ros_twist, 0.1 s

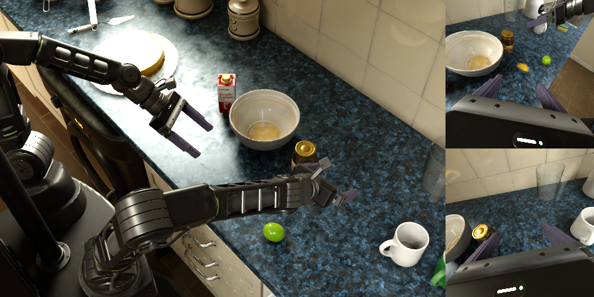R 617 -368 143, 77 8 -64, 10 -99 0, 110. L 448 -41 149, 37 -65 -66, -86 -51 3, 89. Camera -67 -825 1281, 37 50 -78, 76 -64 -5

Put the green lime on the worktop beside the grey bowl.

right_twist: {linear: {x: -0.009, y: -0.154, z: 0.007}, angular: {x: 0.03, y: -0.07, z: -0.41}}
right_gripper: {position: 0.110}
left_twist: {linear: {x: -0.016, y: -0.230, z: -0.044}, angular: {x: 0.03, y: -0.01, z: -0.17}}
left_gripper: {position: 0.089}
